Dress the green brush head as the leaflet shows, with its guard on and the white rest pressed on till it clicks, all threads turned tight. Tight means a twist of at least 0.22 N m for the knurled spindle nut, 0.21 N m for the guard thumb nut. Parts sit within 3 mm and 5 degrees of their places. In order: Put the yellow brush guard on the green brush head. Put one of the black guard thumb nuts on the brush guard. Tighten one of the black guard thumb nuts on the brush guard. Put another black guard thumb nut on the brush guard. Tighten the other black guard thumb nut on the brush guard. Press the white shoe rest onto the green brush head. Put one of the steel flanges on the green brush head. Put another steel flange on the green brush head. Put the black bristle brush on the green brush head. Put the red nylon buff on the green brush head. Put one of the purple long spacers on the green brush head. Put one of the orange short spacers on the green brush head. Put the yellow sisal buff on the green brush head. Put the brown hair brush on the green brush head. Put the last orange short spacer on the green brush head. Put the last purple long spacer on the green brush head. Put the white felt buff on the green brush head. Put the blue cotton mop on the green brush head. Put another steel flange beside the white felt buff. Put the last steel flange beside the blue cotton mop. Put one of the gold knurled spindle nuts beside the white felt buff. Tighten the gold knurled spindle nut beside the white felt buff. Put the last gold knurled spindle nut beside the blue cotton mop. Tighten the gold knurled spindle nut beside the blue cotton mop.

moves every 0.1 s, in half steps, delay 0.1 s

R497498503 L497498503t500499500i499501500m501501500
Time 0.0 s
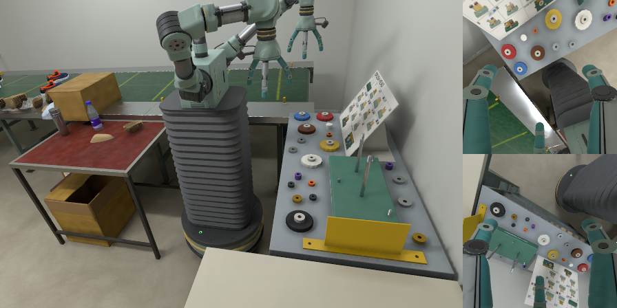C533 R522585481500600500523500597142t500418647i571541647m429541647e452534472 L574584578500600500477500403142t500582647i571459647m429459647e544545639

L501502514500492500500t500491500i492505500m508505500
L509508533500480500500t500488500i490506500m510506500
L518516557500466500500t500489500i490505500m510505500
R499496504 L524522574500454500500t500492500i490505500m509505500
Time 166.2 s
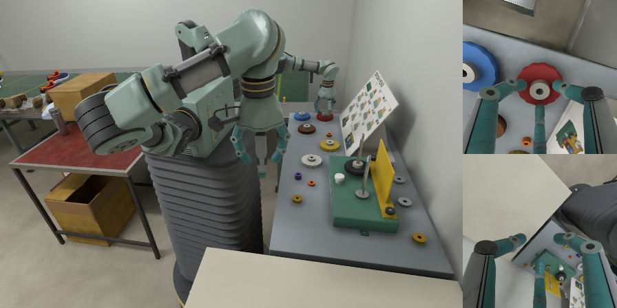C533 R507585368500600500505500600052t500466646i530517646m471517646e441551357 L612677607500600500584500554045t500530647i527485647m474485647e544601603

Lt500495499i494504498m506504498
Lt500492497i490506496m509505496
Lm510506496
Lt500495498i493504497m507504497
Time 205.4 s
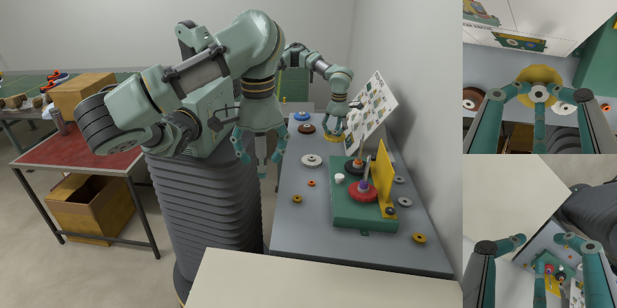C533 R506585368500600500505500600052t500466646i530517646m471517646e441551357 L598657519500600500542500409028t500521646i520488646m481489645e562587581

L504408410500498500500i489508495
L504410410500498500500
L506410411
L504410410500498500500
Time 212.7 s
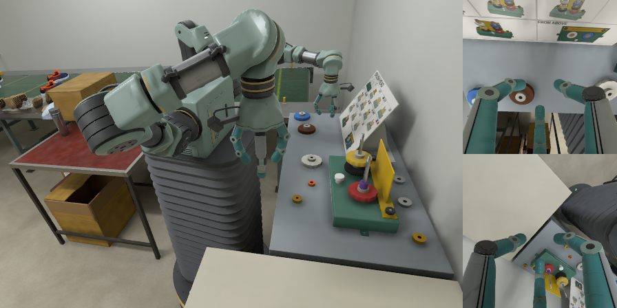C533 R506585368500600500505500600052t500466646i530517646m471517646e441551357 L598653558500600500532500405053t500534647i530483647m470483647e543590603

L429564574
L432562560501504498500
L444548542
L460534527
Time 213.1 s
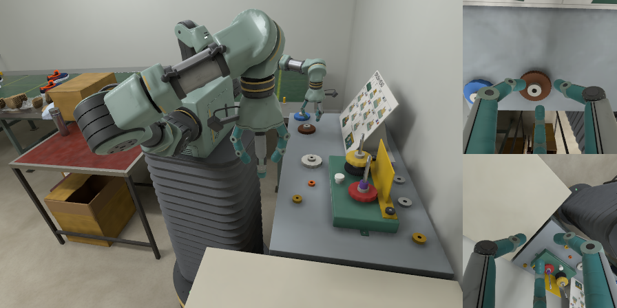C533 R506585368500600500505500600052t500466646i530517646m471517646e441551357 L586665573500600500530500405053t500534647i530483647m470483647e528601614

L476518514
L485510509
L491504505
hold
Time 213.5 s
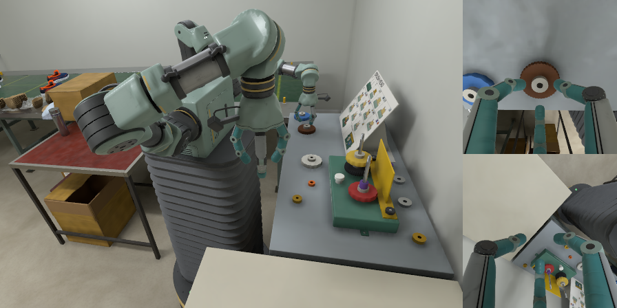C533 R507585368500600500505500600052t500466646i530517646m471517646e442551357 L580670576500600500530500405053t500534647i530483647m470483647e523604616

hold
hold
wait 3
L498496496
hold
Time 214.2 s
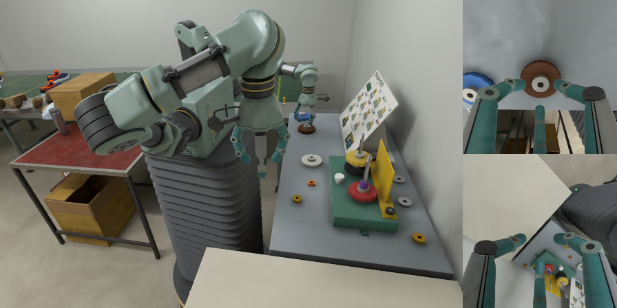C533 R507585368500600500505500600052t500466646i530517646m471517646e442551357 L580670577500600500530500405053t500534647i530483647m470483647e522605617

hold
hold
L497512497
L498526496
L498536499
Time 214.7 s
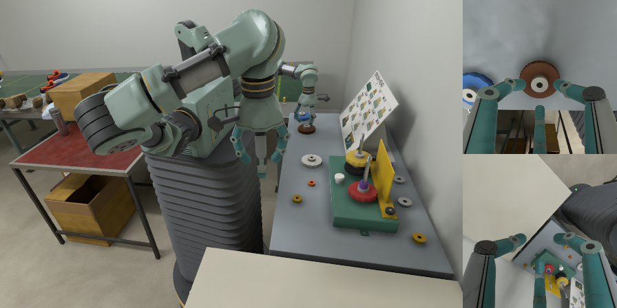C533 R506585368500600500505500600052t500466646i530517646m471517646e442551357 L580671576500600500530500405053t500534647i530483647m470483647e523604617

L498532499t500496500i496502500m504502500
L497524500t500488500i490506500m511506500
L497516500t500488500i490506500m511506500
Lt500497499i497502499m504502499
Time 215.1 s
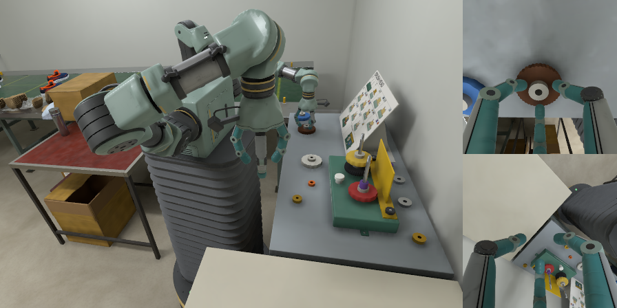C533 R507585368500600500505500600052t500466646i530517646m471517646e442551357 L580677576500600501530501404044t500530647i526485647m473485647e524604616

Lt500494498i492505497m508505497
Lt500492497i489506495m511506495
Lt500491497i488506495m511506495
Lt500494498i491505497m508504497
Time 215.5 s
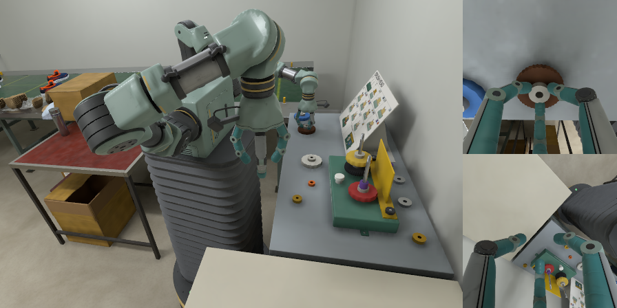C533 R506585368500600500505500600052t500466646i530517646m471517646e442551357 L580678576500600501530500405028t500522646i520489646m481489646e524604616

Lt500496499i493504498m506503498
hold
L498494499
L499474494
L500450484
L503432453
L505426421
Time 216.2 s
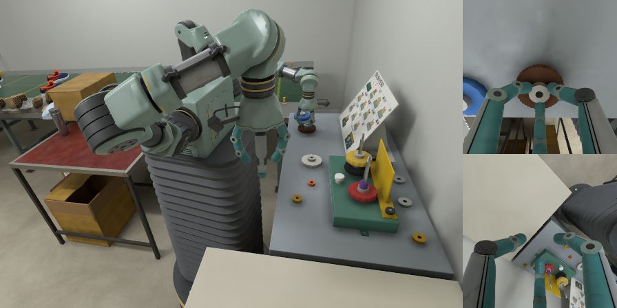C533 R507585368500600500505500600052t500466646i530517646m471517646e442551357 L580675575500600500530500405029t500522646i520489646m481489646e524604616

L508426395t500494498i491505497m508504497
L509428385t500493497i490505496m509504496
L507430381499500502500i489506495m510505496
L507430381t500493497
